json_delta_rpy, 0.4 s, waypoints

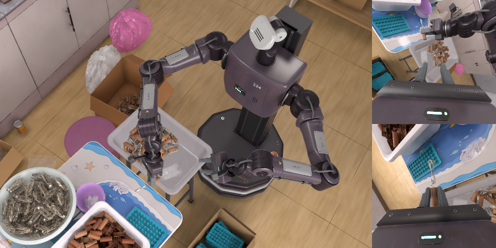R 645 -93 164, 35 24 -91, -36 -86 -37, 17. L 512 64 334, 14 -71 -70, -50 -66 57, 34. Camera 1114 387 1842, -40 -28 -87, -64 77 5

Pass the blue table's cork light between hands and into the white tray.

{"right": {"position": {"x": -41.7, "y": 10.4, "z": 19.4}, "rotation": {"roll": 15.2, "pitch": 3.3, "yaw": -18.9}, "grip": 0.10}, "left": {"position": {"x": 0.0, "y": 0.0, "z": -0.1}}}
